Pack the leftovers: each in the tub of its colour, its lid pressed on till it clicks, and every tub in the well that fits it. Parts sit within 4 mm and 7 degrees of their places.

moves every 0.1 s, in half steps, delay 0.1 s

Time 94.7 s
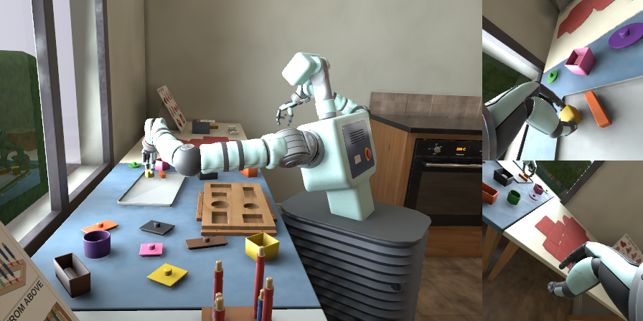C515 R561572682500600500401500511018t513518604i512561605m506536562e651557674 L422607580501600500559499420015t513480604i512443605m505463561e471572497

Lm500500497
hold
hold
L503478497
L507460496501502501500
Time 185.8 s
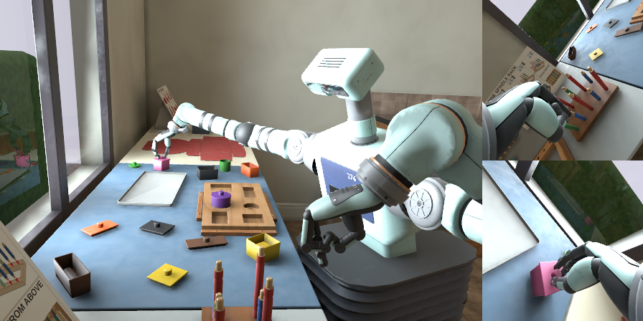C515 R428600610499600500401499483009t512528604i521551605m505550605e515569585 L534565353500600500599500488000t518463568i514459605m505463563e621554341

hold
hold
R503512503
R503502503
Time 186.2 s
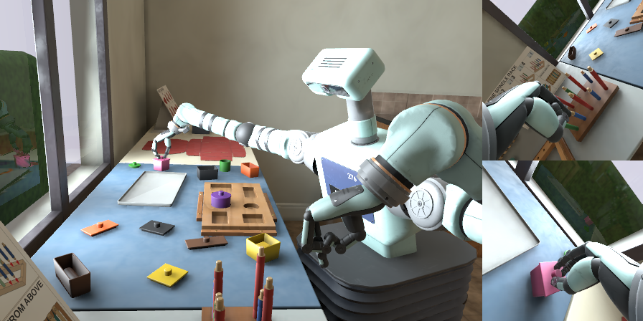C515 R428600610499600500401499483010t512528604i520551605m505550605e515569585 L534565353500600500599500488000t518463568i514459605m505463563e621554341

R501500504
R503500503
Rt500503500i499498500
hold
R504496499
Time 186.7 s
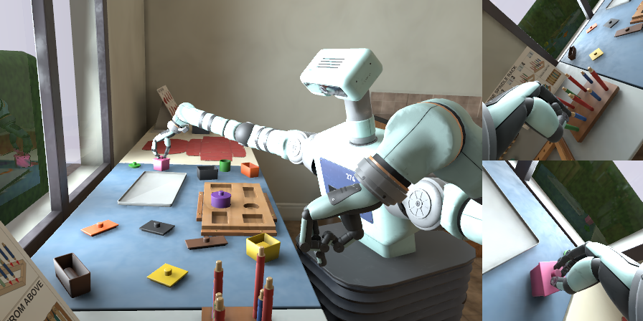C515 R428600610500600500401500483009t513528604i521551605m505550605e515569585 L534565353500600500599500488000t518463568i514459605m505463563e621554341

R506480497
R508460492500498500500
R521456476500494500500
R537462458500490500500
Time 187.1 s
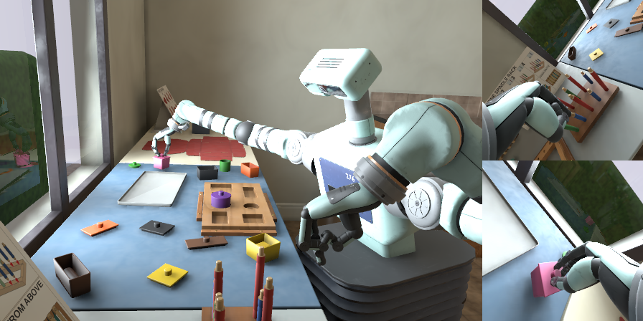C515 R428597609500600500402500483010t512528605i520551606m505550605e515567586 L534564354500600500599500488000t518463568i514459605m505463563e621554341

R554478435500486500500
R568490415499482501500
R578496405497480500500
R581494402499478499500
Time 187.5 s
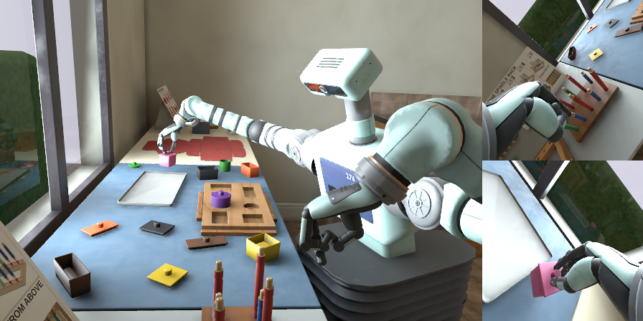C515 R440592593499600501404500471010t512528605i520551606m505550605e534570596 L534564354500600500599500488000t518463568i514459605m505463563e621554341

R581494400499478499500
R582496398497478497500
R582496398497476497500e535524507
R582496398499476499500e531518506
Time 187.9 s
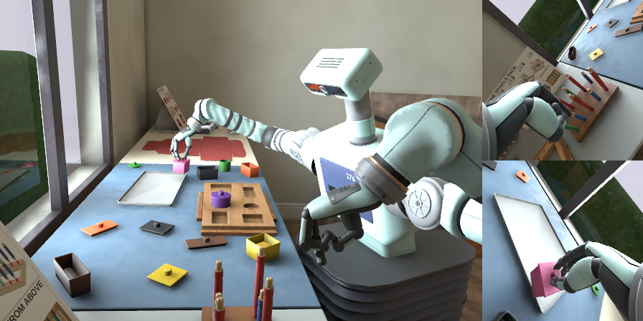C515 R456591574499600501409500458010t512528605i520551606m505550605e543574599 L534564354500600500599500488000t518463568i514459605m505463563e621554341

R579496398499478499500t500504499i499497499m501500501e525506506
R581496400497478497500
R581496400497476497500
R578496402497478500500
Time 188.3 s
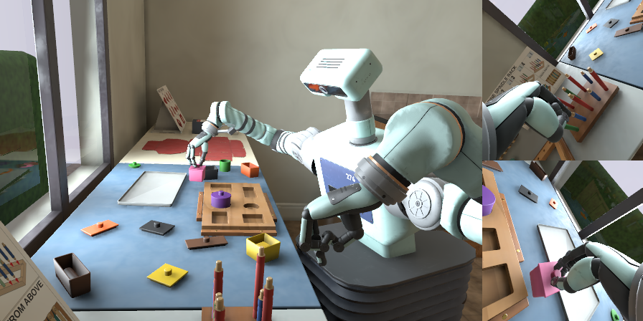C515 R473591552499600501418500443010t512528605i520551606m505550606e549577600 L534565354500600500599500488000t518463568i514459605m505463563e621554341

R571496412497480500500
R559496426497482497500
R544496445497486497500
R531498463499492499500
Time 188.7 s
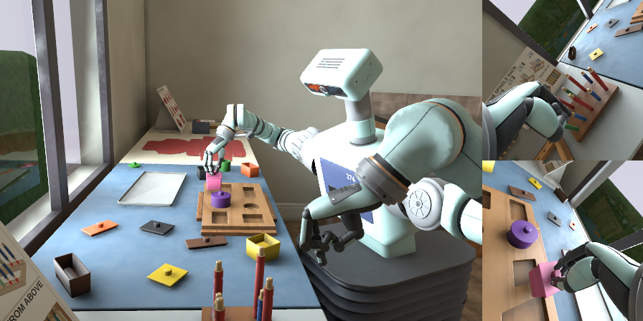C515 R488591533499600501427500432010t512528605i520551606m506550606e549574600 L534564353500600500599500488000t518463568i514459605m505463563e621554341

R517498480499496499500
hold
R503496500t502503499m499499499
hold
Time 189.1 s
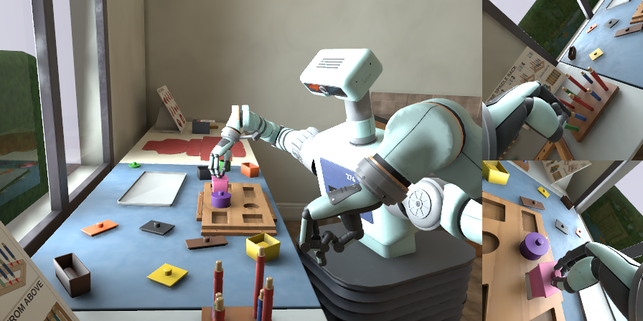C515 R492591527500600500430500429010t512528605i520551606m506550606e548573600 L534565353500600500599500488000t518463568i514459605m505463563e621554341

hold
hold
R501496501
R500496503
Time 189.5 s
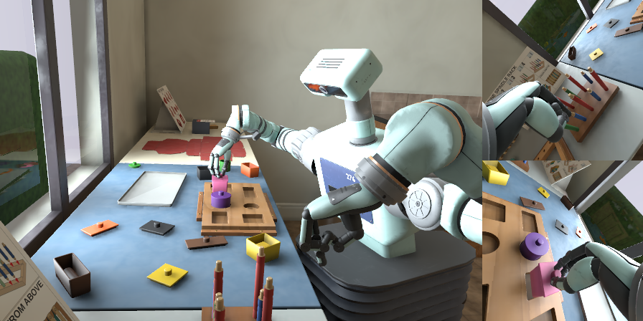C515 R492591527500600500430500429010t512528604i520551606m505550605e548573600 L534565353500600500599500488000t518463568i514459605m505463563e621554341

hold
hold
hold
R503502500504498496500
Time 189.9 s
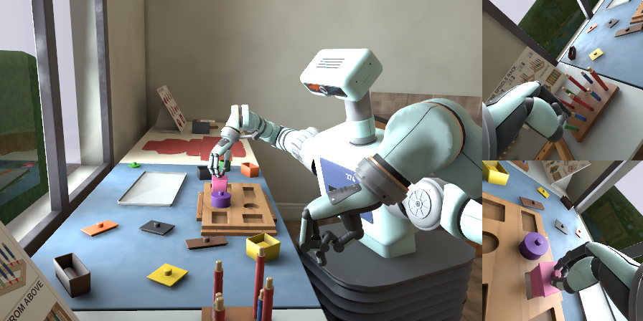C515 R492591528500600500430500429010t512528604i520551606m505550605e548573600 L534565354500600500599500488000t518463568i514459605m505463563e621554341

R503506497510498493500
R500508497511500492500
R497508497507500493500
R499508499504500496500
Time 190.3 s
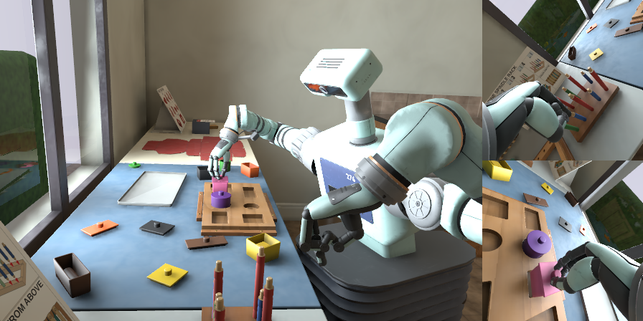C515 R492593527505600506430508429010t512528604i520551606m505550605e545569600 L534565353500600500599500488000t518463568i514459605m505463563e621554341

R501508499t500504499
R499506496e489504497
R496502493497500503500
R501504501490500510500
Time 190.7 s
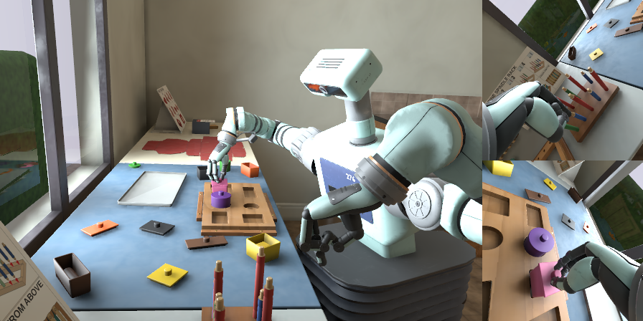C515 R491595526507599508431510429010t512528604i520551606m505550605e543568599 L534565354500600500599500488000t518463568i514459605m505463563e621554341

R510508510483500517500
R513512513486500511500
R508512508
R504506504
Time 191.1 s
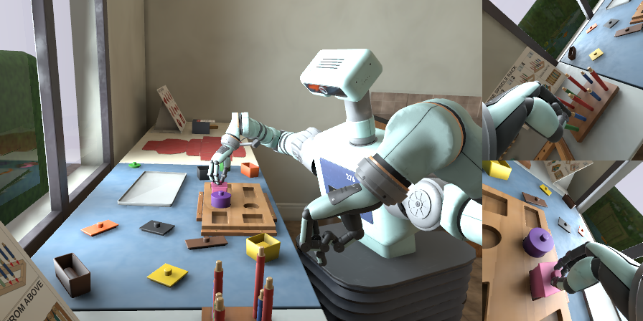C515 R492597527499600498430498429010t512528604i520551606m505550605e550578600 L534564354500600500599500488000t518463568i514459605m505463563e621554341

hold
hold
hold
R501498501
hold
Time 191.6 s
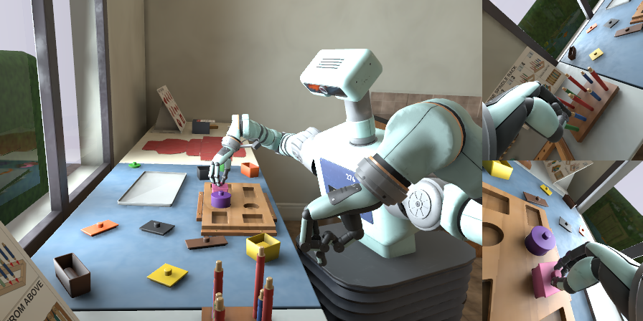C515 R492598528499600498430498428010t512528605i520551606m505550605e551579600 L534565353500600500599500488000t518463568i514459605m505463563e621554341

Rt500502500i500499500
Rt500501500i500500501
Rt500499500i500501500m500501500
Rt500498500i500502500m500502500
Rt500497500i500503499m500503500
Rt500496500i500503500m500504500
Rt501493500i500505500m500506500
Rt501493500i500504500
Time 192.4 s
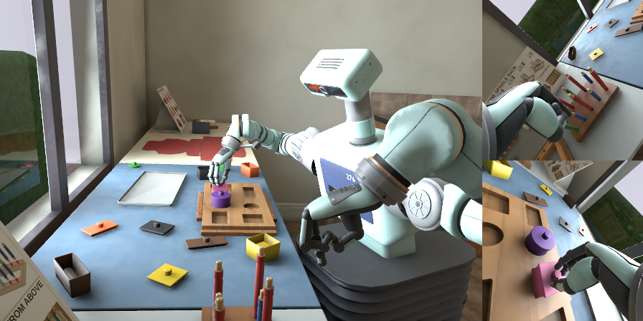C515 R492598528499600498430498428015t512526604i520554606m505553605e551579600 L534565353500600500599500488000t518463568i514459605m505463563e621554341

Rt501493500
hold
Rt501497500
hold
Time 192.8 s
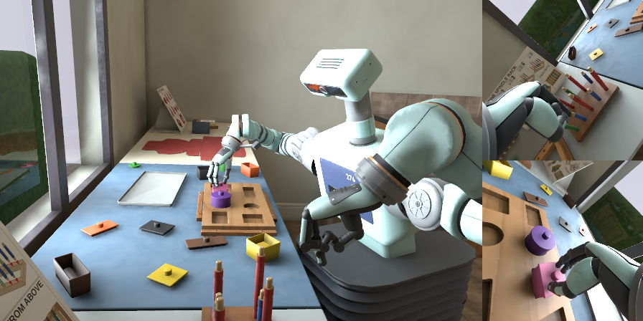C515 R492598528499600498430498428026t513519604i520558606m505557605e551579600 L534565353500600500599500488000t518463568i514459605m505463563e621554341

Rt501500500m501500500
hold
Rt500501500
Rt500502500e492518494
Re484546487
Rt500502500e477560480
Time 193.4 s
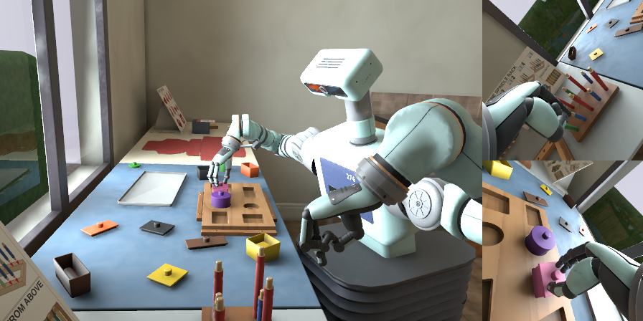C515 R492598528499600498430498428026t513519604i520558606m506557605e551581599 L534564353500600500599500488000t518463568i514459605m505463563e621554341

Re476564476
Rt499500500i500501499m500502500e475562472
R501484499t499497500i500504499m500504500e473528482
R497466497i500504500e472484500
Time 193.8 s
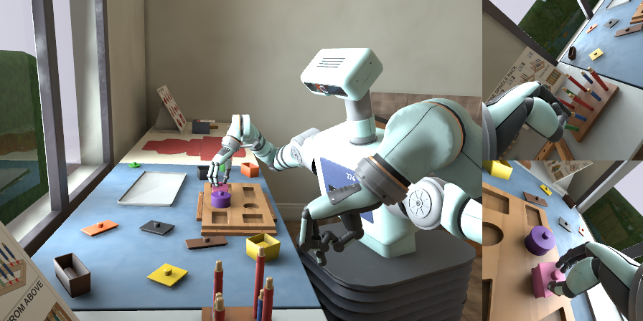C515 R492598528499600498430498428026t513520604i520558605m506558605e546595594 L534565353500600500599500488000t518463568i514459605m505463563e621554341

R486460489500506500500
R472466477500510500500t500499500
R452482460500514500500
R435498446500520500500e425446484
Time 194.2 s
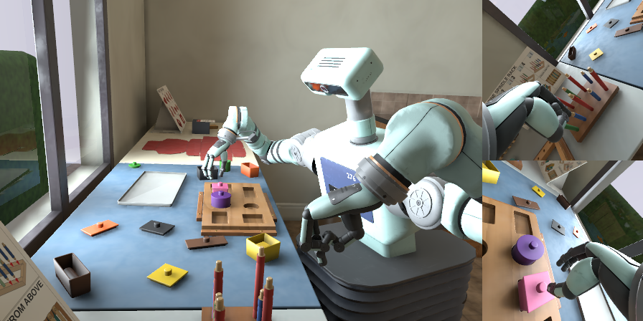C515 R487591524499600499427499432032t512517604i520562605m506561605e538587594 L534565354500600500599500488000t518463568i514459605m505463563e621554341

R422506436499524501500e418436475
R414510428500526503500e412412463
R414510428500528503500e411416448
R415508435499528501500e411478436
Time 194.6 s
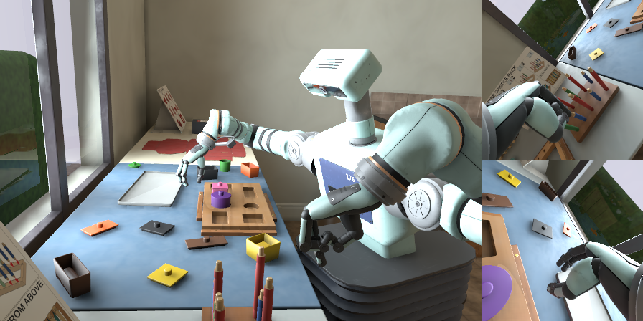C515 R469593509500600500415500447032t512517604i520562605m506561605e520571589 L534565353500600500599500488000t518463568i514459605m505463563e621554341

R417508436499528501500e407536418
R411512428499528501500e407554401
R407510421500526503500e417548391
R408512419500528503500e428540383
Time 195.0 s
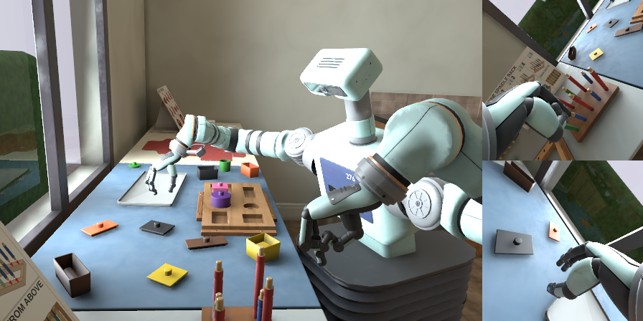C515 R449596494501600500406501467032t512517604i520562605m506561605e500572572 L534565354500600500599500488000t518463568i514459605m505463563e621554341

R412510421500528503500e442530380
R414510422500528503500
R418510429500526503500
R429512438500522503500
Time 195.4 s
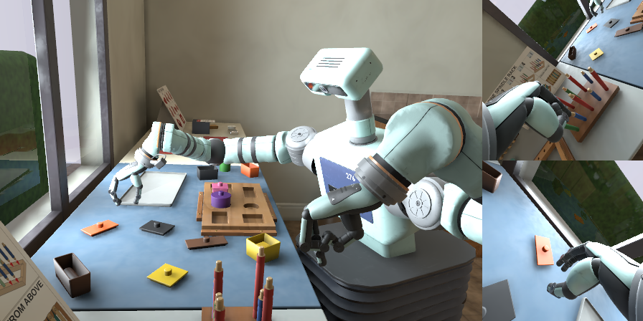C515 R429599477501600501401501488032t512517604i520562605m506561605e487577546 L534565353500600500599500488000t518463568i514459605m505463563e621554341

R445508451500518503500
R462504465500512503500
R477502477497506503500
R492502489
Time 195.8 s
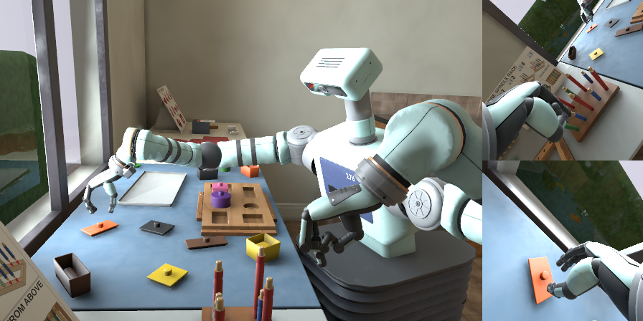C515 R417600468501600501400501500032t512517604i520562605m506561605e483576528 L534565353500600500599500488000t518463568i514459605m505463563e621554341

R500500497500500503500
hold
R503498503500500500500
R503504503t500504500i500496500m500496500
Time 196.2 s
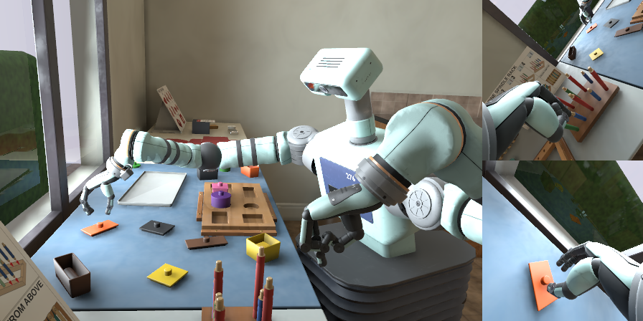C515 R416601467500600501400500501032t512517604i520562605m506561605e483576525 L534565353500600500599500488000t518463568i514459605m505463563e621554341

R503516503499500499500t501507499m500497499
R501524501t500501500i500498500m500499500
R500524503t500504500i500497500m500498500
R503522503t501511498i499494499m499494499
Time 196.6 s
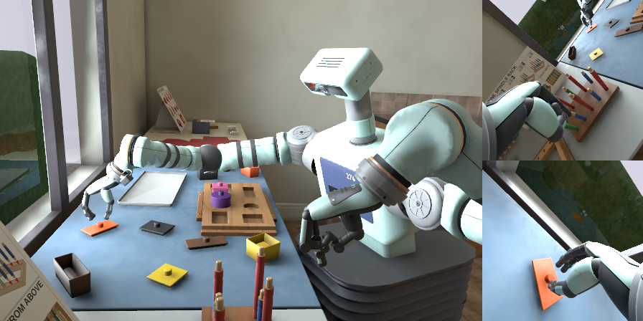C515 R416605467500600500400500501025t513521604i520559605m506559605e483578526 L534565353500600500599500488000t518463568i514459605m505463563e621554341

R503520503t500501500i500499500m499500500
R501514501t500497501m500501501
hold
R503500503
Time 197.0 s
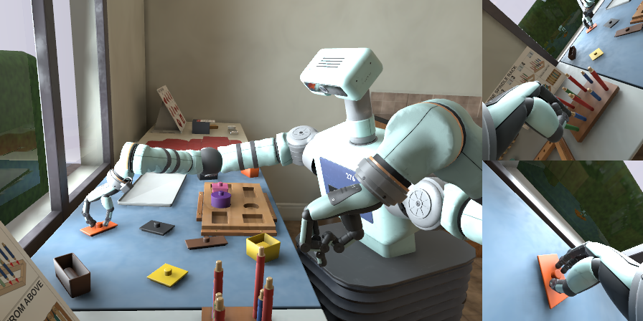C515 R416609467500600500400500501022t513523605i520557605m505558605e484581526 L534565353500600500599500488000t518463568i514459605m505463563e621554341

Rt500501500i500498500m500498500
Rt500505500i500495500m500495500
Ri500495500
Rt500501500i500499500m500499500
Rt501510497i499495498m500496498
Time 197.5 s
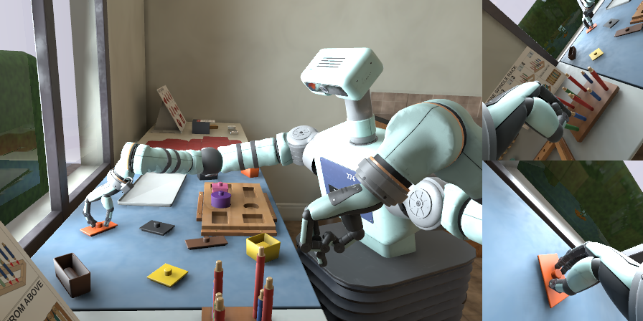C515 R416609467500600500400500501017t513525605i520554605m505554605e484581526 L534565353500600500599500488000t518463568i514459605m505463563e621554341

Rt501518493i499491497m499492496
Rt502520492i499490497m499491496
Rt501514495i499492498m500495498
Rt502514495i498492497
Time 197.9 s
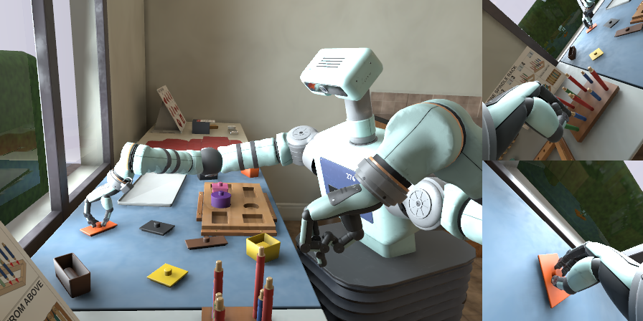C515 R416609467500600500400500501008t513530603i520551605m505550604e484581526 L534565353500600500599500488000t518463568i514459605m505463563e621554341

Rm500495498
Rt501512496i498493498m500496499
R501496501t501509498i499495499m500498500
R504482504500498500500t500506498i500496499m500499500
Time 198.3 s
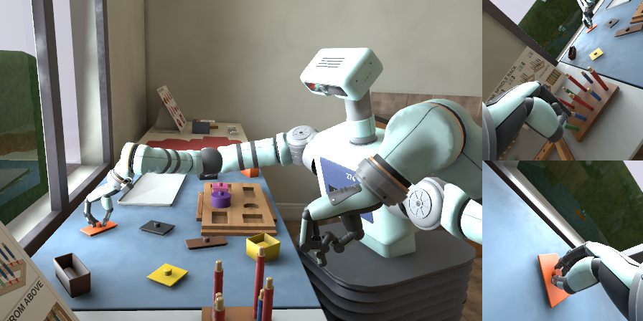C515 R416609467500600500400500501008t513530603i520552605m505550604e484581526 L534565353500600500599500488000t518463568i514459605m505463563e621554341

R510468510500496500500t500504499i500497499m501500500
R524466524500488500500t500502499
R540472540499480499500t500501500i499498500
R555476555499470499500m499500500
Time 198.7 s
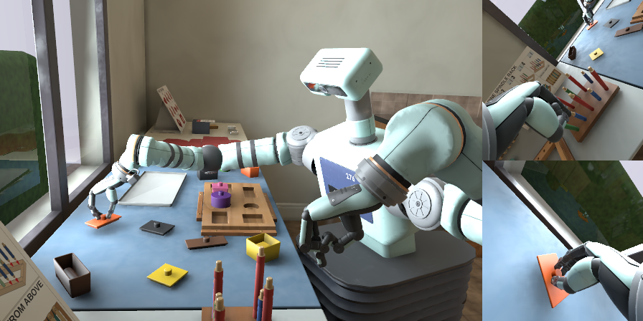C515 R420604470500600500400500494010t513529604i520552605m506551605e484579530 L534565353500600500599500488000t518463568i514459605m505463563e621554341

R569478569500462500500t501501500
R578478578500456500500i500499499m500501500
R585478582500454497500t501500499
R586476583500452497500
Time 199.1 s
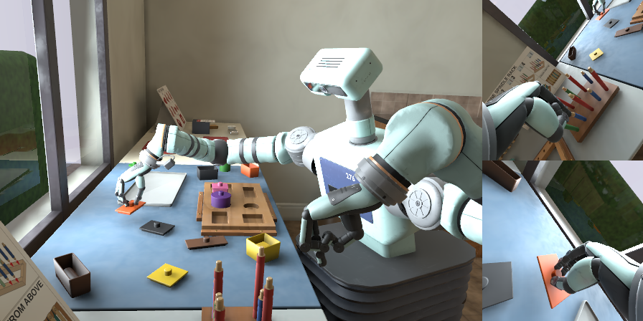C515 R435600485499600500406499465011t513528604i520552605m505552605e490579553 L534565353500600500599500488000t518463568i514459605m505463563e621554341

R586476586500452497500
R586476586500452497500t500501500
R586476583500452497500e586460586
R588476582500452497500e586486572
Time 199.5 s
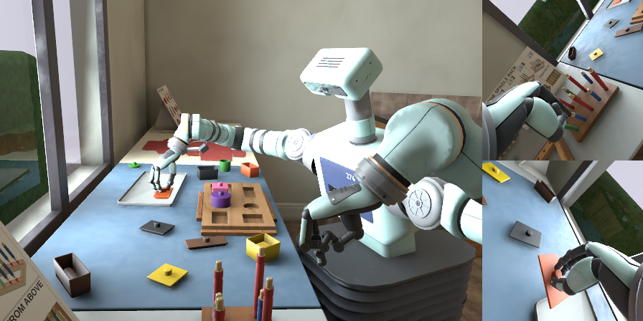C515 R454595504499600500425499434012t513528604i520552605m506552605e506571578 L534565354500600500599500488000t518463568i514459605m505463563e621554341

R588476582501452499500i500499500e581526555
R586478583501450499500e572550538
R585474585500452497500e566546530
R582478579500456497500
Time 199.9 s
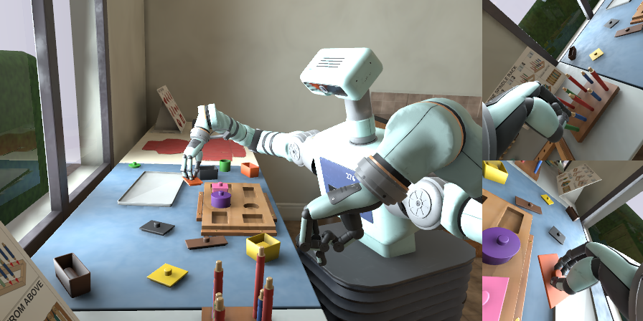C515 R473590521499600500454499411012t513528604i520552605m506552605e525576591 L534564353500600500599500488000t518463568i514459605m505463563e622554341

R575480572501458499500
R562482559501464499500
R550488547503472497500
R534500531503482497500
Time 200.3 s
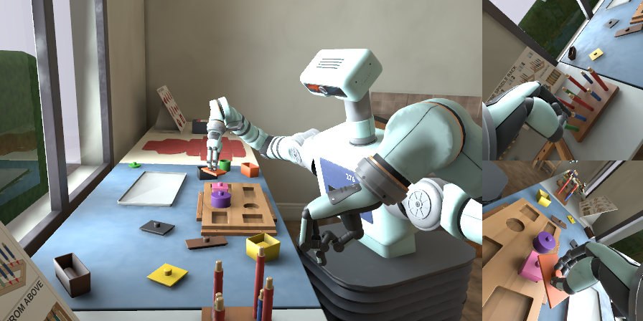C515 R488587536499600499481499402012t513528604i520552605m506552605e538582596 L534564354500600500599500488000t518463568i514459605m505463563e621554341

R518512518501490499500
R508510508
hold
hold
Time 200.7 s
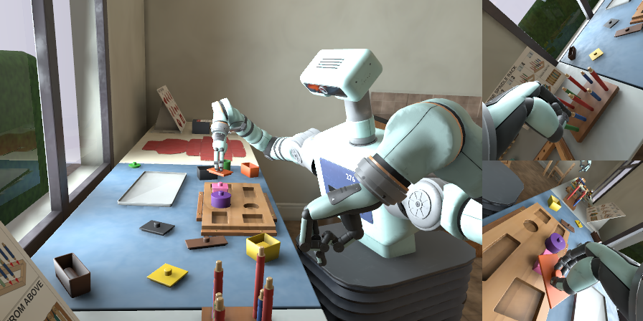C515 R491589539500600500488500401012t513528604i520552605m506552605e542584597 L534565354500600500599500488000t518463568i514459605m505463563e621554341

hold
B498495492
B494485476
R503500508 B490475460
B487467447
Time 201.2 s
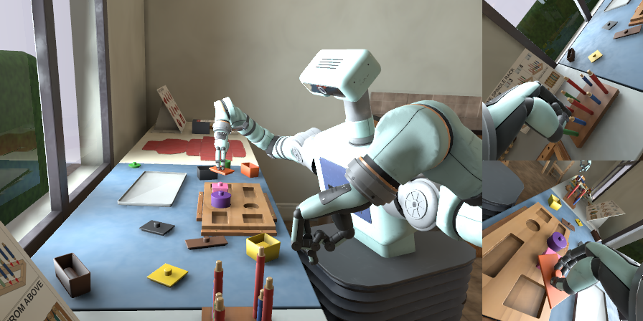C515 R493588545500600501484501401012t513528604i520552605m506552605e546584602 L530565357500600501599500485000t518463568i514459605m505463563e617554344

B484461439
Rt501501500 B483460436
B485463440
B488469450
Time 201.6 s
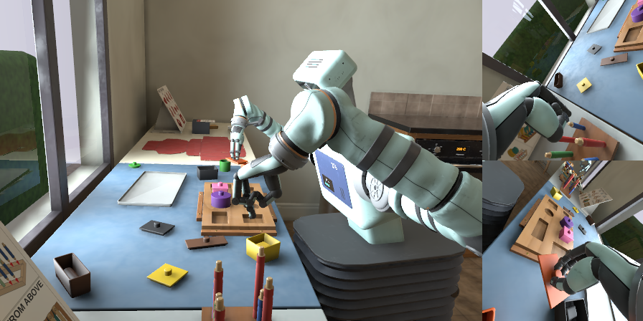C515 R510589589500600500464500407012t513528604i520552605m506552605e576584635 L508564398500600500594500465000t518463568i514459605m505463563e587554368

B491478464
B495489481
hold
hold
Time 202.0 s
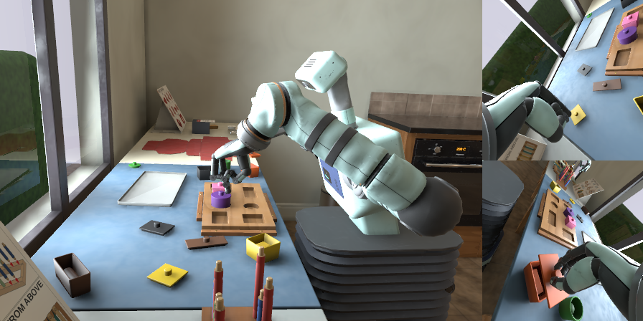C515 R520589607500600500456500410012t514528604i520552605m506552605e587584643 L501564417500600499590499457000t518463568i514459605m505463563e579554376

hold
hold
hold
hold
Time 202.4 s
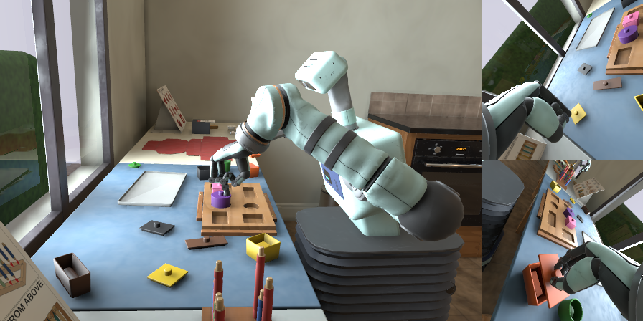C515 R520589605500600500456501410012t514528604i520552605m506552605e587584643 L500565415500600500590500457000t518463568i514459605m505463563e579554376

hold
R500498497503500500500
R500510494513496499500
R500524492523492494500
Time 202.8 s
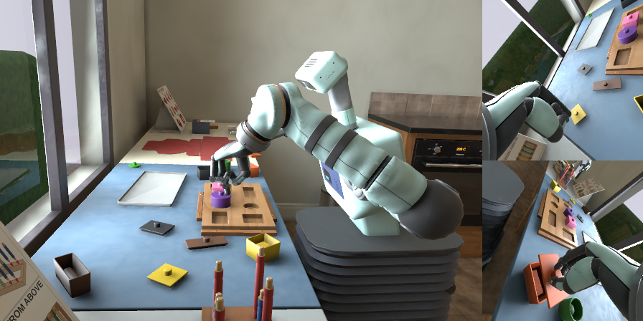C515 R520589605500600501456501410012t514528604i520552605m506552605e587583643 L501565416500600500590500457000t518463568i514459605m505463563e579554376

R499532493520494494500
R499534496513498496500
R501524499
R501514499
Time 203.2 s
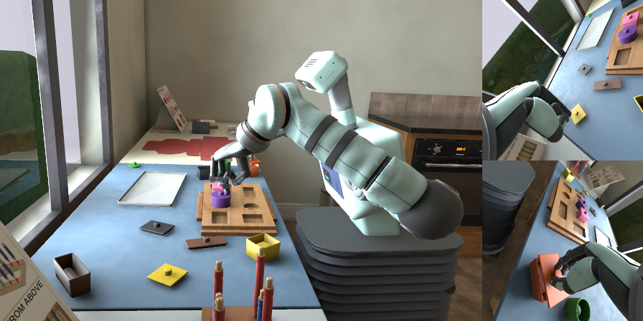C515 R519596604504599515460515410012t514528604i520552605m506552605e585582644 L501565415500600500590500457000t518463568i514459605m505463563e579554376

R500506492500500500500
R499500487499500501500
R503502494489500508500
R507508504479500516500
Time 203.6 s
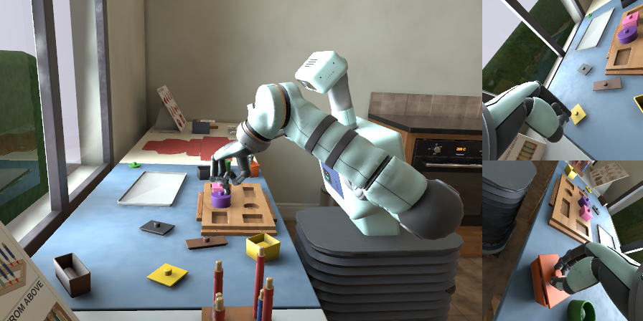C515 R519599603504599515460515410012t514528604i520552605m506552605e584583644 L501565416500600500590500457000t518463568i514459605m505463563e579554376

R506506508483500511500
R504502507
R503502503
hold
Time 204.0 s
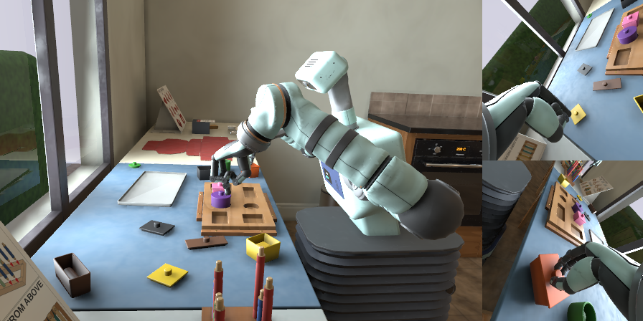C515 R519600603497600504460502409012t514528604i520552605m506552605e588591641 L501565415500600500590500457000t518463568i514459605m505463563e579554376

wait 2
R501504501t500502499
R501508501m500499500
R501512501t500503499
R501516504e499518493
